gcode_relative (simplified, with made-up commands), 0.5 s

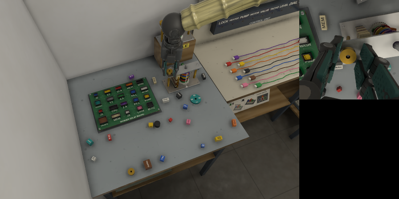R 780 -254 944, -1 0 -100, -79 -62 1, 31. Base. Camera 396 245 1679, 39 -38 -84, -71 -70 -2

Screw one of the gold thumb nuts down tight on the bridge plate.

G91 G1 X-0.4 Y0.0 Z-0.1 A0.1 B0.0 C34.9 S15.5
